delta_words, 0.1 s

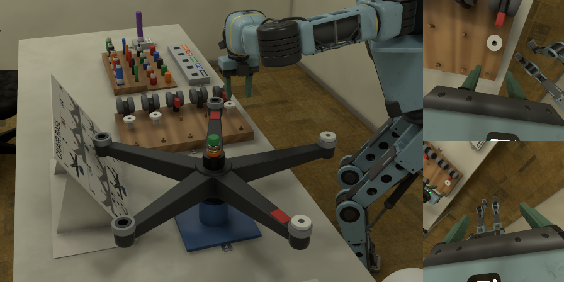R 222 349 1790, 0 100 0, 24 0 97, 110. L 79 712 1460, 1 100 0, 96 -1 29, 53. Base. Camera 803, 0 52 86, 100 0 0

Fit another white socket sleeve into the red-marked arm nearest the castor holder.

R right 0 L left 18 down 10 away 34 tipaway 0 B500500500
